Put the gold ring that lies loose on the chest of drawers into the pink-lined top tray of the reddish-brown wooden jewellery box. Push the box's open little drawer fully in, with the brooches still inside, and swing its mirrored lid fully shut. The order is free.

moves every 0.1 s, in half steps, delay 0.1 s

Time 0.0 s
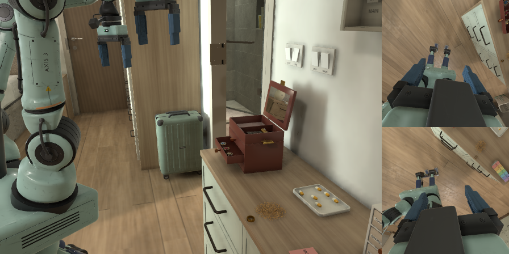C520 R479514454500600500585500447094e425485412 L436535510500600500585500447094e365493492

hold
R505506497500502500500
R512518493500504500494
R527540483500508500500
R544564476500514500495
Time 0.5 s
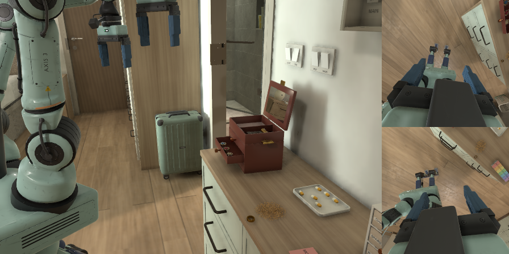C520 R480515454500600500584500446088e425485411 L436535510500600500585500447094e365493492

R561586466502518499500
R571600459502522499495
R575608454501524497500
R577612453501526497495
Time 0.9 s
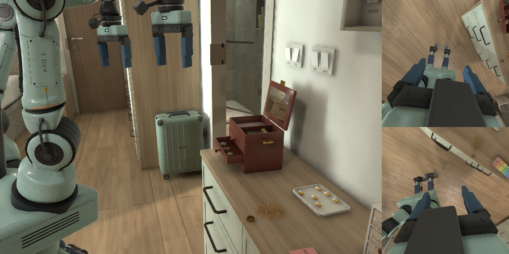C520 R490530448500600501578500437078e426485411 L436535510500600500585500447094e365493492

R579612452501526497500
R580612454501526497495
R580612454501524497500
R580614454501524497494
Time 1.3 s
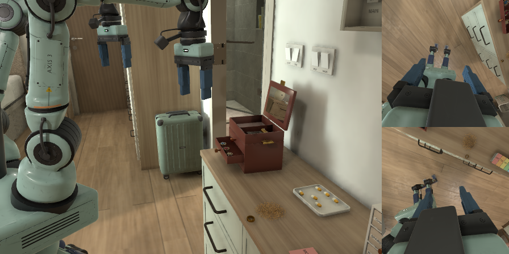C520 R504549440501600501567500426068e432486412 L436535510500600500585500447094e365493492

R580612454501524497500
R579614452502526499495
R580612454501526497500
R580614454501526497496
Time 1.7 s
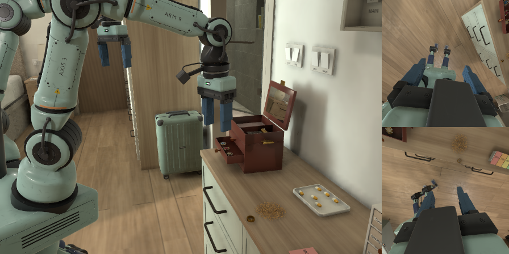C520 R517568433502600501556500417057e444490413 L436535510500600500585500447094e365493492

R576616456501524497500
R571620459501522497500
R561626466501518497500
R552630473501516497497
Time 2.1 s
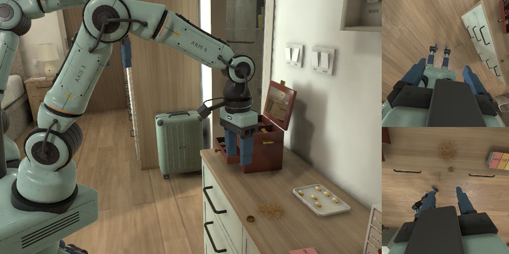C520 R530588425503600501544500410053e459497413 L436535510500600500585500447094e365493492

R540632481e575562492
R529626487502508499500
R516606492
R510578497
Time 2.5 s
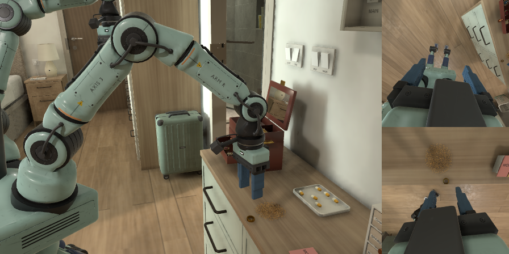C520 R536610422503600502538500407050e473507412 L436535510500600500585500447094e365493492

R503548501499502498500
hold
hold
hold
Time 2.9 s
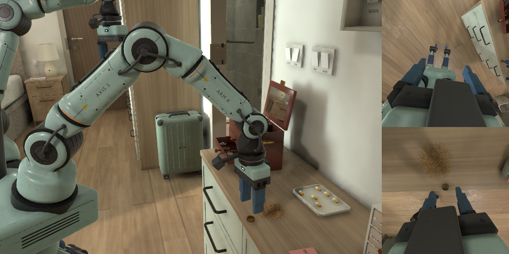C520 R537618422504600501537500407050e477512412 L436535510500600500585500447094e365493492

R500502500500500500497
R503512501
R503524501500500500495
R503542501
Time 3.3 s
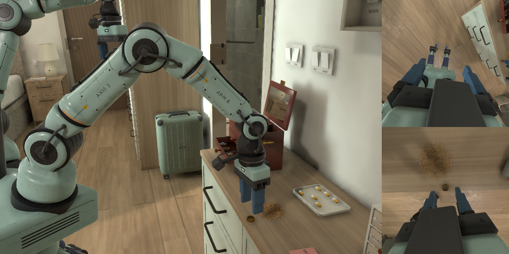C520 R537619422504600501537500407042e478512412 L436535510500600500585500447094e365493492

R501552502
R501550502
R501540502
R500524500
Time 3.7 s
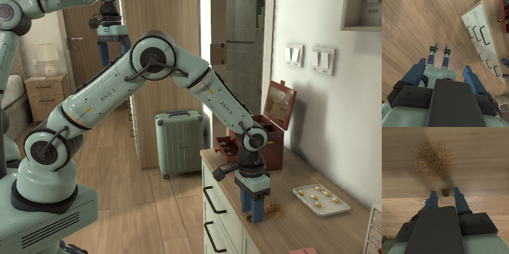C520 R538627422504600501537500407042e481517413 L436535510500600500585500447094e365493492

hold
hold
R500502500500500500460
R500502500500500500460
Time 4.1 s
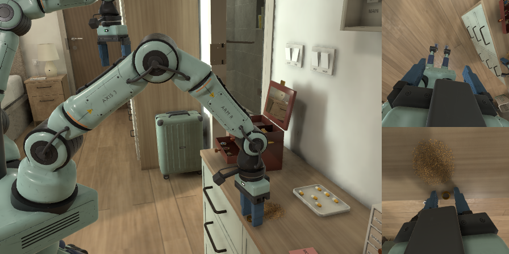C520 R538629422504600501537500407042e482518413 L436535510500600500585500447094e365493492

R501502497500500500465
R501502497
R501500497
R500492500
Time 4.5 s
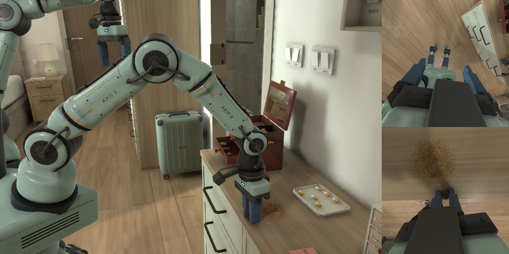C520 R538629422504600502537500407020e482518413 L436535510500600500585500447094e365493492

R500482500
R500460500
R500440500
R500428500
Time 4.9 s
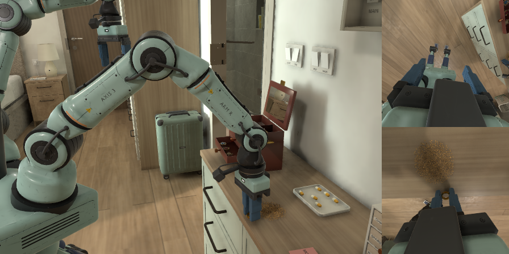C520 R538625422504600502537500407020e481517413 L436535510500600500585500447094e365493492

R500426500
R500440500
R501456502
hold
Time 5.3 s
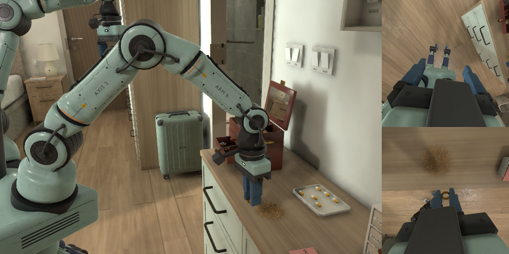C520 R537614422504600502537500407020e476511413 L436535510500600500585500447094e365493492

R501490502
hold
hold
hold
R501494509
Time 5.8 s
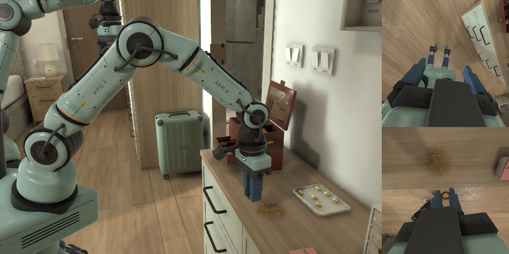C520 R538612422504600502537500407020e475510413 L436535510500600500585500447094e365493492

R502486522501500497500
R506470548503500493500
R510456571504500491500
R513442595504500488500
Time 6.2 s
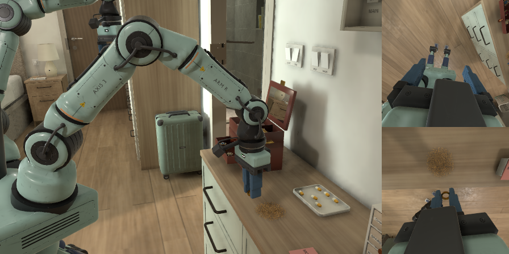C520 R538610425505600502537500407020e474509413 L436535510500600500585500447094e365493492

R514434608503502486500
R515428615505502485500
R514428616505502485500
R515428617505502485500
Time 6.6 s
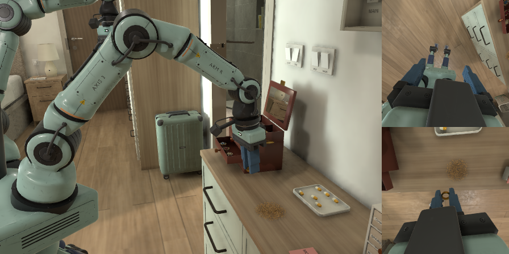C520 R540599442513599504536499407020e471505418 L436535510500600500585500447094e365493492

R516432619507502484500
R516440623506502487500
R515452626506502487500
R516466631506502487500
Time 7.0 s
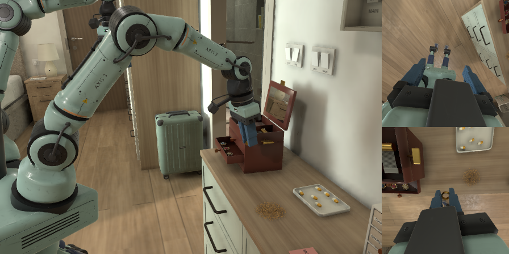C520 R543588462521597508535500406020e469504423 L436535510500600500585500447094e365493492

R516478635505502485500
R517490637505502485500e528540562
R517496640505502485500
R517502637506502487500
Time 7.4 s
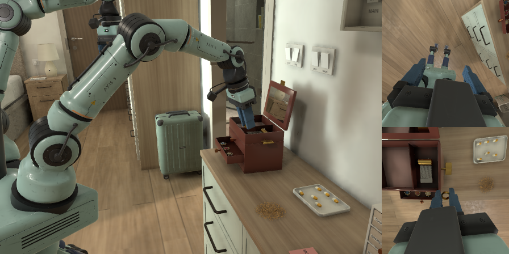C520 R545583485529595510534500406020e473509432 L436535510500600500585500447094e365493492

R516502638506500487500
R515502633504502488500
R517506628504502488500
R517522606504502491500
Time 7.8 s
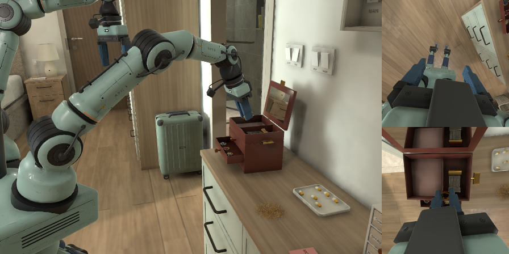C520 R548583508535593512533500406020e476519446 L436535510500600500585500447094e365493492

R519542577502500492500
R521562546
R521572523
R516564507
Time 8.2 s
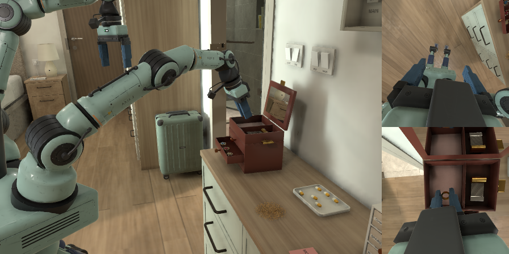C520 R551589523539591513532500405020e477533459 L436535510500600500585500447094e365493492

R510548501502500499520
R502526499
hold
hold
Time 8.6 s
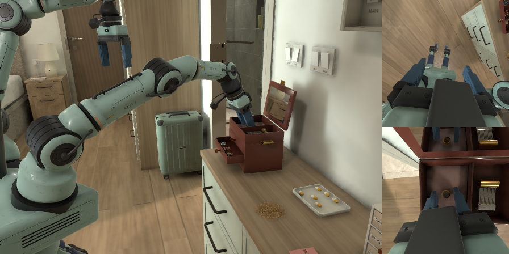C520 R553598524540591514532500405040e479537461 L436535510500600500585500447094e365493492

hold
hold
R498488501
R497472499
R493440497
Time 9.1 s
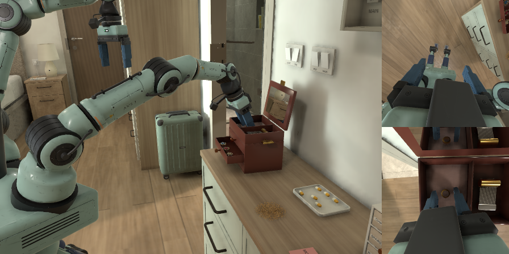C520 R553598523540591514532500405040e479537460 L436535510500600500585500447094e365493492

R494412490501500495493
R508392474505500485500
R524384455508500474493
R542384437512502465500
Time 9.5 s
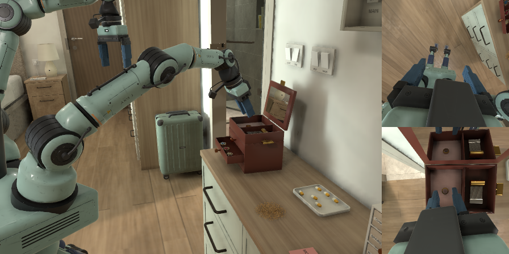C520 R553583521545588515532500405026e477530458 L436535510500600500585500447094e365493492

R551388430513502459493
R557392424514502457500
R559394424514500457494
R566400432514500457500
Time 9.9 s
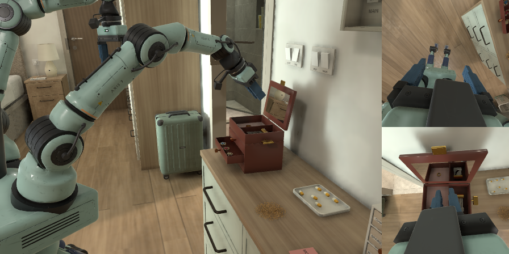C520 R561564509564574521531500405013e472514446 L436535510500600500585500447094e365493492

R575412443513500459500
R593440467512500465500
R610468492510500473500
R609504511506500482500
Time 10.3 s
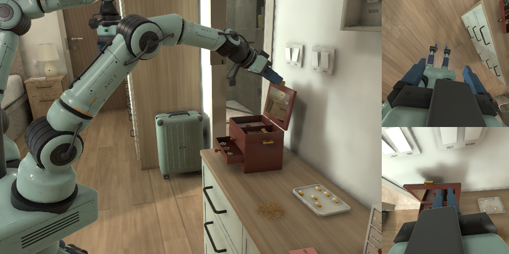C520 R575551501579556526531500405013e470508439 L436535510500600500585500447094e365493492

R596530519504500488500
R563542516
R528540511
R486526504500500500500e496492498
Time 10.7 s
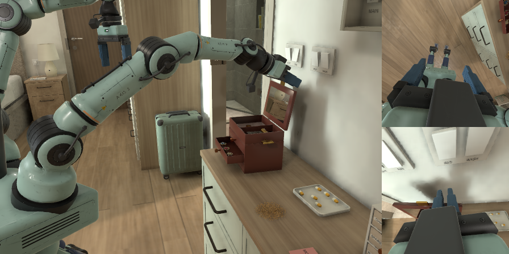C520 R590555503582550527531500405013e479522445 L436535510500600500585500447094e365493492

R450516495499502505500
R423512488496502512500
R406522487493502519500
R403538486491502524500
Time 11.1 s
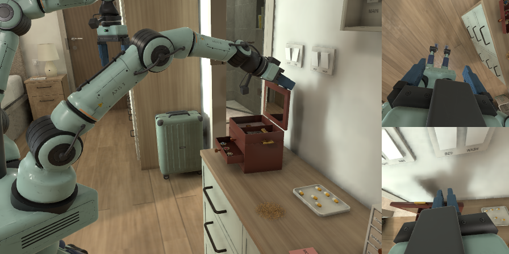C520 R582556503581552526531500405013e476517443 L436535510500600500585500447094e365493492

R406550487492502526500
R410560487490502527500
R413562487491502524500
R420566488494502520500
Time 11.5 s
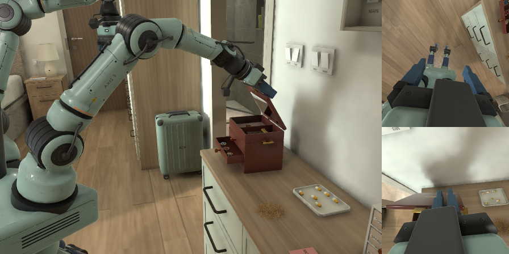C520 R566564500573564523530500404013e469508439 L436535510500600500585500447094e365493492

R428570490495502515500
R441578491
R451580492
R462574495
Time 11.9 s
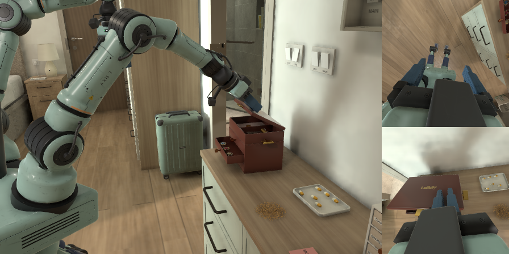C520 R554575498568570520529500404013e466505437 L436535510500600500585500447094e365493492

R472564496
R482550497
R487538498
R492522498
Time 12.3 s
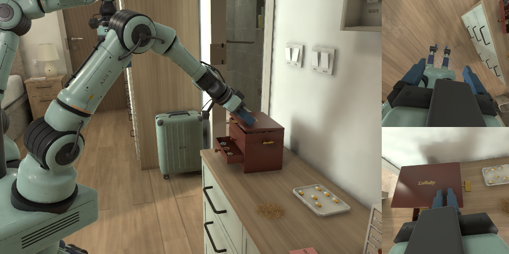C520 R550585498568570520529500404013e465505440 L436535510500600500585500447094e365493492

hold
R496508500
hold
R498508501499498503500
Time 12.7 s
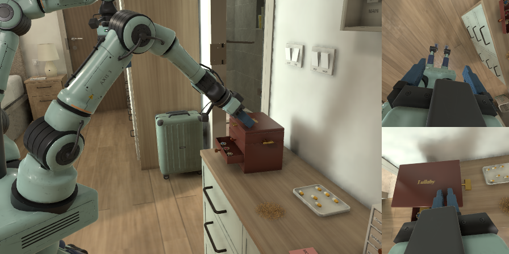C520 R549587498568570520528500404013e465505441 L436535510500600500585500447094e365493492

hold
hold
hold
hold
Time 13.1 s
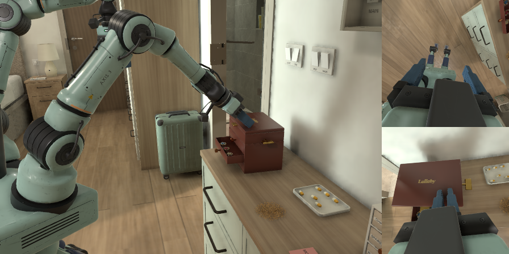C520 R549587498568570521529500404013e465505440 L436535510500600500585500447094e365493492

R490500499
R476494496
R446488495
R416486497499500503500
R391498498498500504500
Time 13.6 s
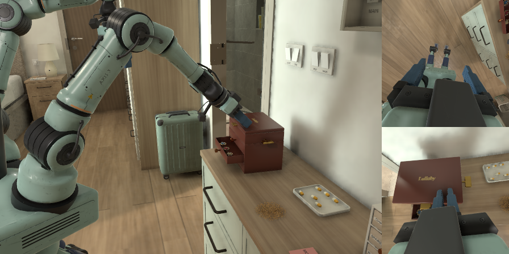C520 R545587497567571521529500404013e464503439 L436535510500600500585500447094e365493492

R379520501499500505500
R384552502499500505500
R399578503499500505500
R431606502
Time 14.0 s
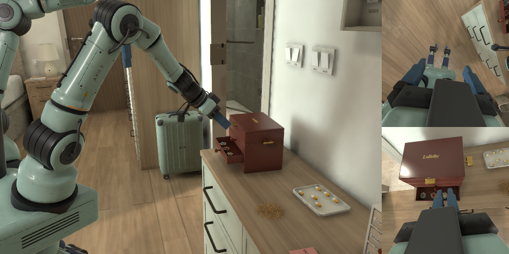C520 R527589497566573520529500404013e459499435 L436535510500600500585500447094e365493492

R462620502
R488622500499500503500
R504608500
R524576502
